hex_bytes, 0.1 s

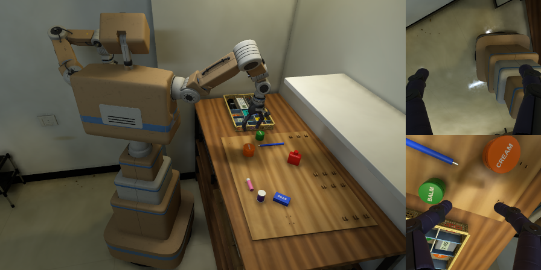R 256 772 1088, -11 99 -3, -87 -11 -49, 60, tips 0 -39 146, 0 38 147. L -530 717 1413, 0 100 0, 98 0 -20, 126, tips 0 75 146, 0 -74 147. Base. Camera 882, 1 60 80, 100 -1 0

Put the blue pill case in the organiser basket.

93B87E8147F67FD799849800800800800800800800800800800800800000800800800800800800800800800
